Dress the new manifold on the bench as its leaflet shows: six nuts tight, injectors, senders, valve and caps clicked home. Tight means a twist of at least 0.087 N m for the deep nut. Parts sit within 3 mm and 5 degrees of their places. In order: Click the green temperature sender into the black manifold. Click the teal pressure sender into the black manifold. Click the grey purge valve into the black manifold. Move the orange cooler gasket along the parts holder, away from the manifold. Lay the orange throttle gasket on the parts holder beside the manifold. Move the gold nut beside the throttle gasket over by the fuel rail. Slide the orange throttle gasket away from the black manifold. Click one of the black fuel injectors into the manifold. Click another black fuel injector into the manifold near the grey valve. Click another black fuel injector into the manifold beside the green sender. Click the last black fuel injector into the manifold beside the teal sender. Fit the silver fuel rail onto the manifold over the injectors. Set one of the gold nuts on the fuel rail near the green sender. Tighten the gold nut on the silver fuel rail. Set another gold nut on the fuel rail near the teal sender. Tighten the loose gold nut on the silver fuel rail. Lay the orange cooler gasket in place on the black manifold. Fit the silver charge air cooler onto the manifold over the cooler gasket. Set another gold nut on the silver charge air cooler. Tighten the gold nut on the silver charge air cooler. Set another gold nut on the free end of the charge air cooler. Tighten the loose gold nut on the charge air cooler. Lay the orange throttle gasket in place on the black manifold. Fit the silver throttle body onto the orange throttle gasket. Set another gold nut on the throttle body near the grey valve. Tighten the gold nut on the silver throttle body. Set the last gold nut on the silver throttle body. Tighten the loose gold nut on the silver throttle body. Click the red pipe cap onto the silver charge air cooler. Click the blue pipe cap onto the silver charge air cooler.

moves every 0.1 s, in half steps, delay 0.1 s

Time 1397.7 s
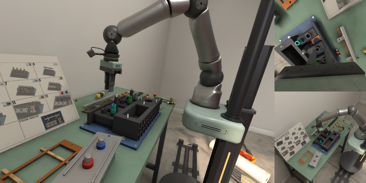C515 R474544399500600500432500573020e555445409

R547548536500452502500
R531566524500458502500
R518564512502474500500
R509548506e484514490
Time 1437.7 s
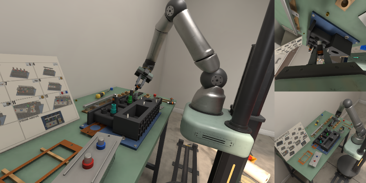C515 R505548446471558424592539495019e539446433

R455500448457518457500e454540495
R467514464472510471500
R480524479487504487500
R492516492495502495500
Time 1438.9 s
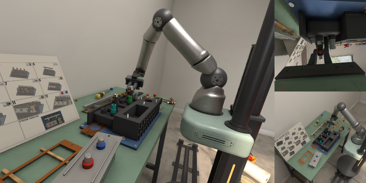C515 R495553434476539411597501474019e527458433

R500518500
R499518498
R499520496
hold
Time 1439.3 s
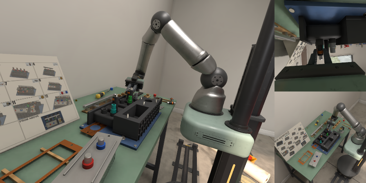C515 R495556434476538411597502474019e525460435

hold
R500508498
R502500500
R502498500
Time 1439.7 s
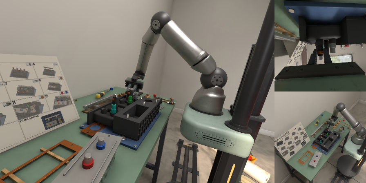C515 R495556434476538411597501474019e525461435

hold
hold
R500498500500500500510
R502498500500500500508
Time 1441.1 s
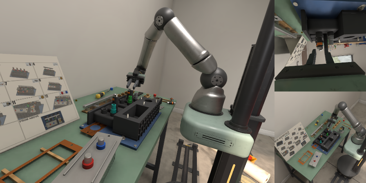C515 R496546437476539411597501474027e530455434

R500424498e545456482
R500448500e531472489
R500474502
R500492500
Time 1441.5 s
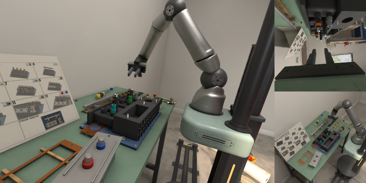C515 R496530438476540411597501474027e540445430

hold
hold
hold
B500509500
B500525500
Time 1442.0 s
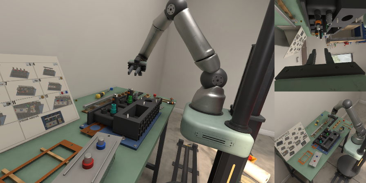C515 R496529438476539411597501474027e540445430

B500540500
B500547500
B500546500
B500537500
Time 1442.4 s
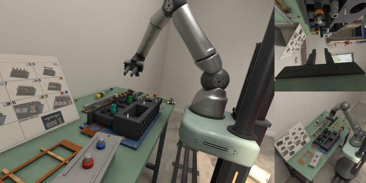C515 R490529424476539411597501474027e534445416

B500522500
hold
hold
hold
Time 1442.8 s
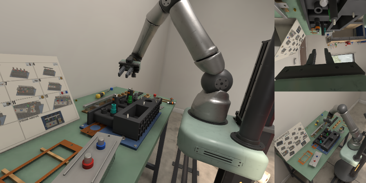C515 R486529413476539411597501474027e530445406

hold
hold
hold
R508504520501500502500
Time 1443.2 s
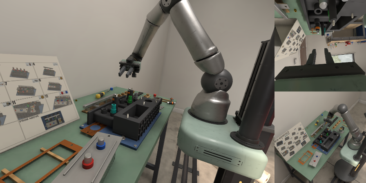C515 R486529414476539411597501474027e530445407

R521508544505498505500
R538514566516496518500
R555520581527492533500
R570524586539486542500
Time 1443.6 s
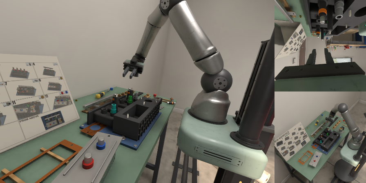C515 R492531425474544414596513477027e531445411

R577528586547480546500e531484524
R584528581551476547500e534484520
R586528580551474545500e540482522
R589528576552472543500e542482522
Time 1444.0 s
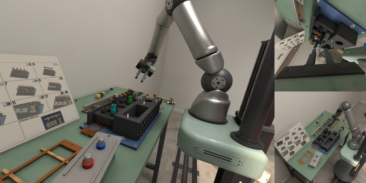C515 R509537444467562429587550502027e537442417

R589530574553470539500e542484522
R592532571553468535500e543486520
R595532569556464532500e543488520
R596532565557462528500e540490522
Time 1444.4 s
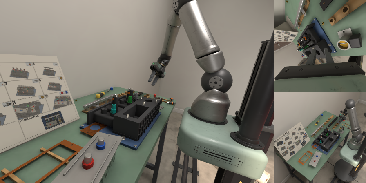C515 R530544460461576448564563543027e547439423

R596532564556460525500
R599536560557458521500
R599538558559456518500
R598542554562454515500
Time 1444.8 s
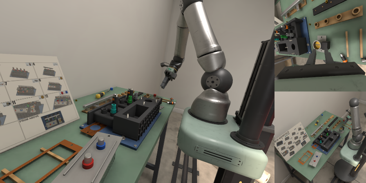C515 R551551474458586471534545583027e556437428

R594548547561454510500
R583554530552460504500
R567556514539470501500e524514536
R538548495523482499500e512516529
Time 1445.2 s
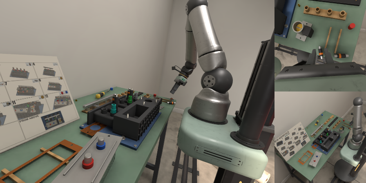C515 R570562482457590494503508600027e566438436

R512538482511492498500e504510519
R501520486e500504508
R499506496
R500500500500500500500
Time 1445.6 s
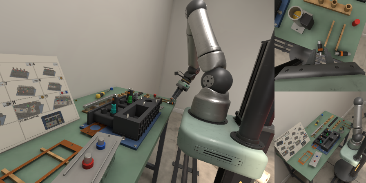C515 R574569480458591499497500600027e567441441

hold
R500500500500500502500
R498504500496500507500
R498510501491500512500
R495518503485498519500
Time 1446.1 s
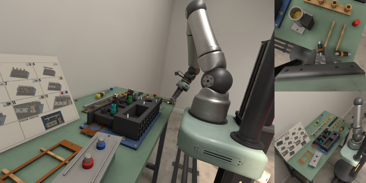C515 R574569480456590498497501600027e568441442

R493522503484498523500
R494526501488498518500
R493526496493498511500
R493524496
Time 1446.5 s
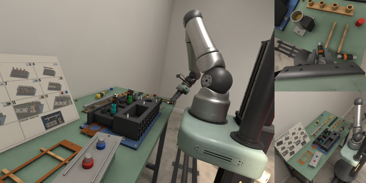C515 R572574480444582488495511599027e570449454

R493520496
R496512499
hold
hold
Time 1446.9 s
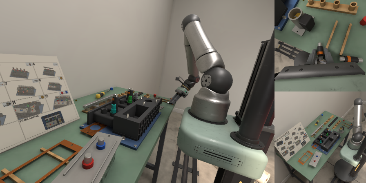C515 R571578479442581487494512599027e570453457

R500500498500500500473
hold
R500500500
hold
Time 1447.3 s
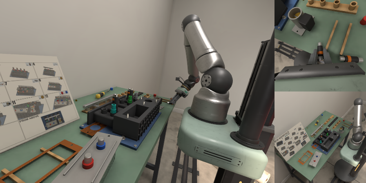C515 R571578479442581487494512599019e570453457

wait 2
R500478508
R496452516
R481424518e490456446
R461406518498502500500e484448428
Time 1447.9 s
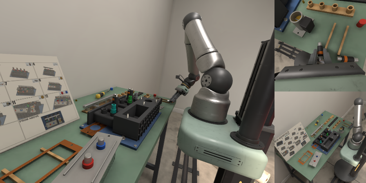C515 R571573481442581487494512599019e570450454

R439406504487508495500
R423418486476514490500
R411432469459524482500
R405442459445534473500
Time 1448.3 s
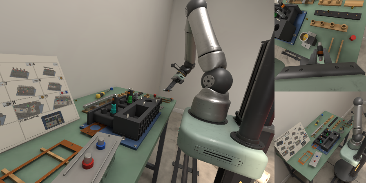C515 R559554482445582483501521598019e566438437

R402450452442538466500
R402458446445540463500
R403464440448540459500e451502462
R402468438450538458500
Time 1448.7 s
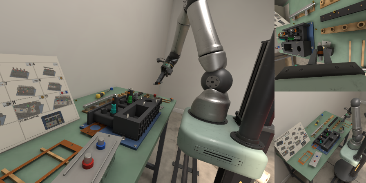C515 R537542471458583463535553577019e558435425

R402472434453536454500
R406476429456534451500
R407482425460534450500
R409488423463534446500e438526473
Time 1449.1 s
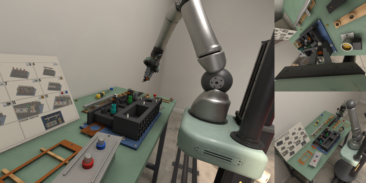C515 R516536457474578443571555543019e547438418

R412494420464532442500e432534474
R415500416467530439500e432538474
R424512412472526442500e437538473
R435526411479522450500e443536470
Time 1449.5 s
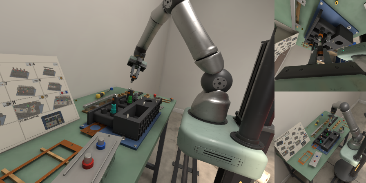C515 R497535439491569428596525512019e532444412

R452548415489514469500e455530471
R473564424494506488500e469522474
R498560448e479516485
R510546474
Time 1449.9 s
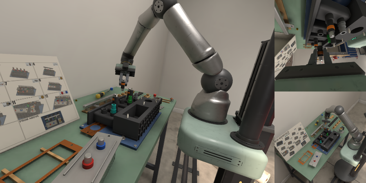C515 R486544420500562422600500500019e522451406

R509524490
hold
hold
hold
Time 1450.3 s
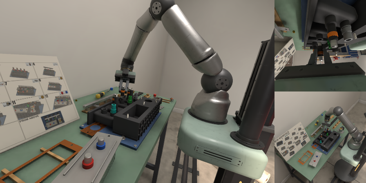C515 R487550417500562422600501500019e520453405

R501508502500500498500
R503518505
R501522504
R500520500
R500520498
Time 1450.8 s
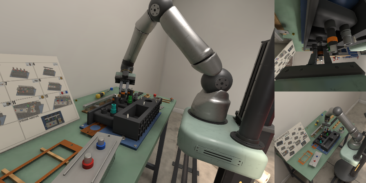C515 R488554417500562422600500500019e519454406

R500522498
R501520496
R499524494502500499500
hold
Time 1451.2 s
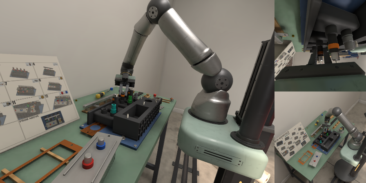C515 R487556417500561421600500500019e517456407

R501520494
R500510498
R502500500
R501498502
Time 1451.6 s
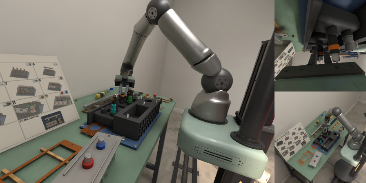C515 R487557417500561421600500500019e517457407

hold
hold
R500496500500500500510
R502496500500500500508
hold
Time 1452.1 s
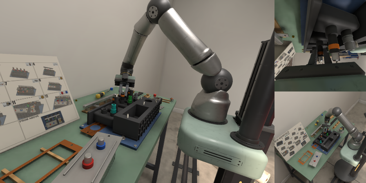C515 R487557417500562422600500500027e518456407

hold
hold
hold
R498482510
R495464523
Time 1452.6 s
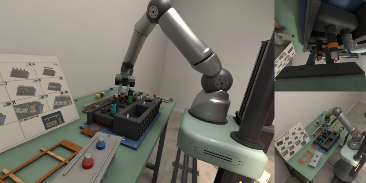C515 R488556417500562422600500500027e518456407

R485452548
R478450569e498510524
R489450590
R511454601500500498500
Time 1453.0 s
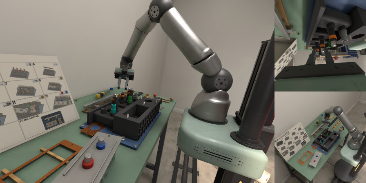C515 R485547427500563422600500500027e519455410

R537464607508500500500
R554478605519500498500
R567490602531502497500e520486513
R575498600544502496500e522476495
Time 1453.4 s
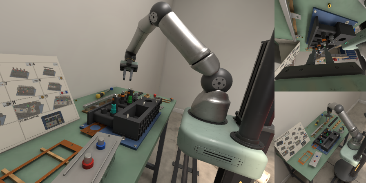C515 R491539450501568427600499500027e522456420

R582504595550502495500e526468486
R589508593552502496500e527468482
R592514589552500498500e527470480
R595516586550500497500e527472480
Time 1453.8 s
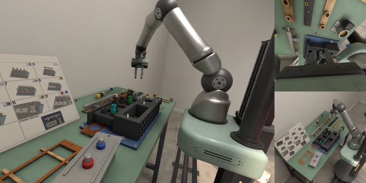C515 R509539472502589454600497497027e527450418

R600518583550502495500e527472480
R601522577552502498500e527474480
R603524569552502498500
R606528566552502498500
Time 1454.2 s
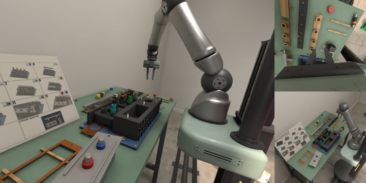C515 R531543490503599490600497494027e534444415

R607532560552502498500
R606534549549502499500
R589532533539502499500
R572530519529502499500
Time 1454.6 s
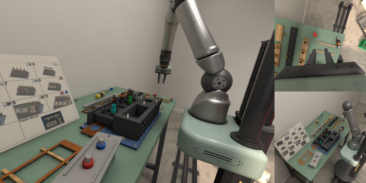C515 R554550503503596527600499492027e542439415

R561532512525502500500e560482533
R552530506518502500500
R540528497
R529526490
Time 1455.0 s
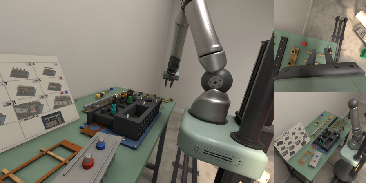C515 R568556506504590544600500490027e556435422

R525526489
R525526489
R525528489
R524530485
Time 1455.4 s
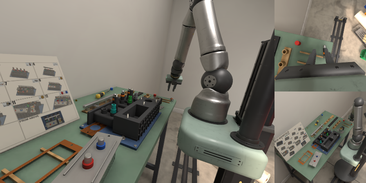C515 R574562504504589545600500490027e568434428

R518534477502500500500
R509526479
hold
hold
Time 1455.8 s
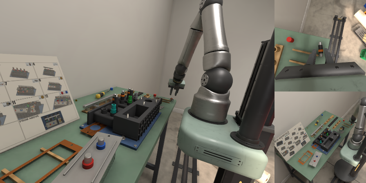C515 R578569500505589546599500490027e583435435

hold
R500502500
R500506500495500505500
R501514502489498510500
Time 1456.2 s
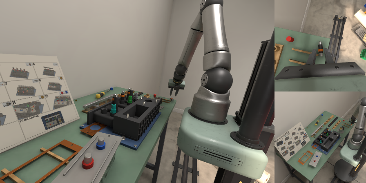C515 R577569500504589545600501490027e583435435

R503522503486498515500
R505526503484500517500
R503528505487500513500
R497530505
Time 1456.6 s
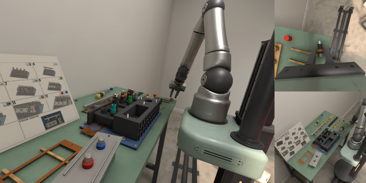C515 R578574501494593536599510490027e588437439

R497526505497500503500
R497518503
R500510502
R500504500
